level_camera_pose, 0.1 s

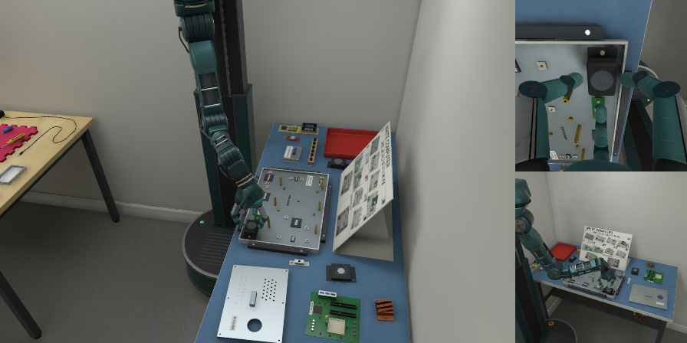R -65 984 993, 1 100 1, -74 0 67, 58, tips 0 -37 153, 32 19 153, -32 19 153. Base. Camera 1043, -3 62 79, 100 5 0
R484746498501600501426500567058t500500500i500500500m500500500 B500500500

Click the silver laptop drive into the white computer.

R485743502501600500422501562040t500511500i490494500m510494500
